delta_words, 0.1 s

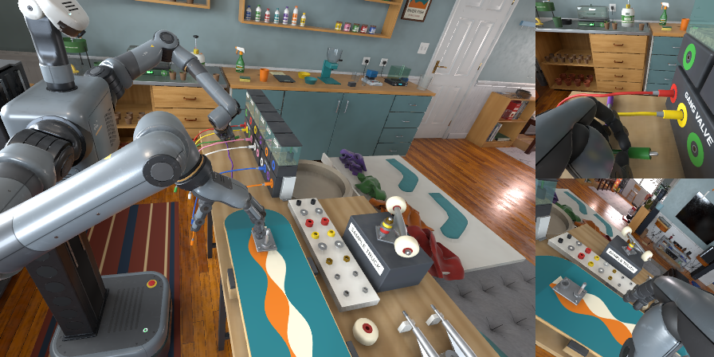R -35 396 406, 0 100 -1, 98 0 21, 96, tips 17 -13 122, 29 106 123, 6 107 125, -18 107 121. L -95 612 1195, 51 82 26, 60 -12 -79, 0, tips 15 -38 108, 24 -53 110, 6 -44 70, -13 -41 62. Base. Camera 1570, 7 56 82, 99 -12 0

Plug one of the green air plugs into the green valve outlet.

R left 1 tipaway 0t500500500 L right 4 down 3 away 1 tipaway 0 open 1t503495498i500505497m500500499r500500500
